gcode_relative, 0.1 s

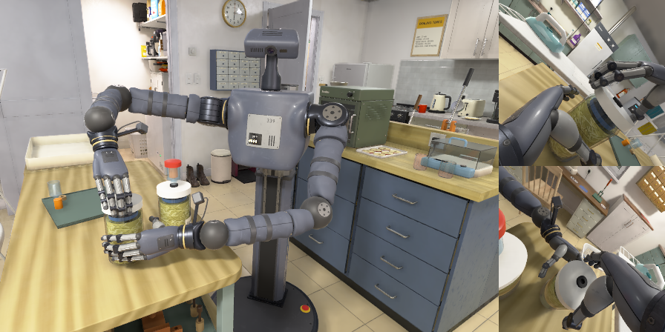R 562 -244 162, 0 0 -100, 63 78 0, 96, tips 16 -18 120, 21 112 121, 4 113 121, -13 113 118, -29 111 98. L 571 -218 94, -26 -96 -9, -97 26 0, 96, tips 15 22 118, 21 -116 119, 4 -116 119, -13 -117 116, -28 -114 95. Base. Camera 1146 287 502, -91 -29 -31, -32 95 4

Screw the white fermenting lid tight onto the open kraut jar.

T1 G91 G1 X-0.3 Y-0.3 Z-0.5 A0.0 B0.1 C10.1 S96.0
T2 G91 G1 X-1.4 Y-4.3 Z-1.2
